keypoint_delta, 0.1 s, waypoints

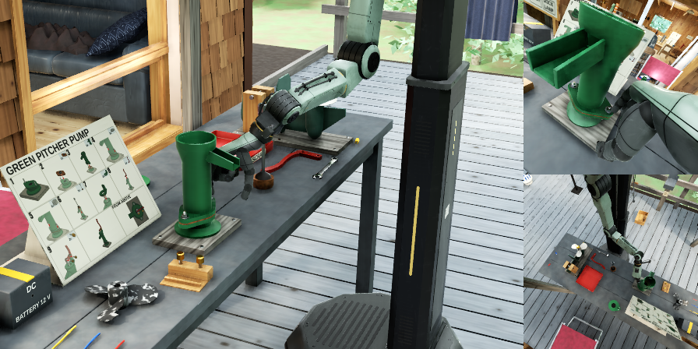R -78 883 2014, -7 97 -23, -96 0 27, 47, tips 19 12 147, 18 103 148, 8 53 89, -13 48 79. Base. Camera 1761, 0 38 92, 100 -1 0

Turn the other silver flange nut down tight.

R507503506497498499505499496t500500500i501493501m500500500r500500500 B500500500
